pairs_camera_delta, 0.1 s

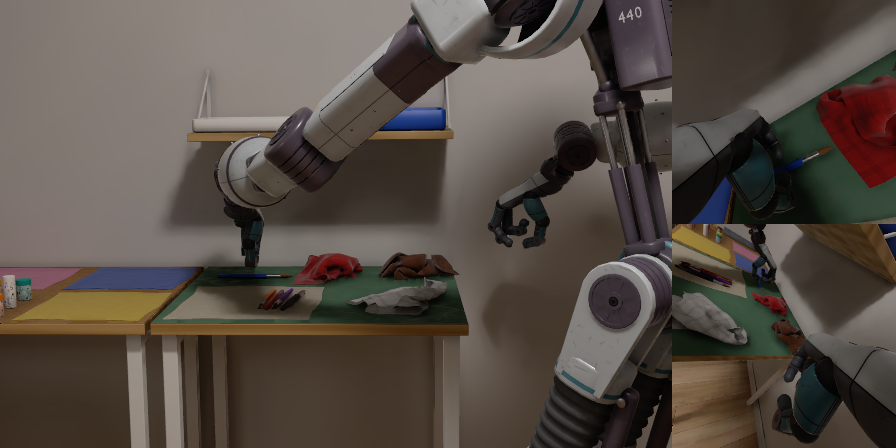R 392 51 2095, 1 99 15, -74 -9 66, 11, tips 24 35 133, 26 81 136, 9 54 93. L -192 97 2243, 1 99 15, 2 15 -99, 13, tips 24 -34 133, 26 -81 135, 8 -54 92. Base. Camera 1202, -1 -99 -14

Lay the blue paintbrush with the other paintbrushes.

R: position x=+0 y=+0 z=+0 rotation rx=+0.0 ry=+0.0 rz=-0.1 thumb thumb_x=+0 thumb_y=-1 thumb_z=+0 index index_x=+0 index_y=+0 index_z=+0 middle middle_x=+0 middle_y=+0 middle_z=+0 | L: position x=-1 y=+1 z=+2 rotation rx=+0.0 ry=+0.4 rz=+0.0 thumb thumb_x=+0 thumb_y=-1 thumb_z=+1 index index_x=+0 index_y=+0 index_z=+0 middle middle_x=+0 middle_y=+0 middle_z=+1 | base forward=+0 left=+0 turn_left=+0.0
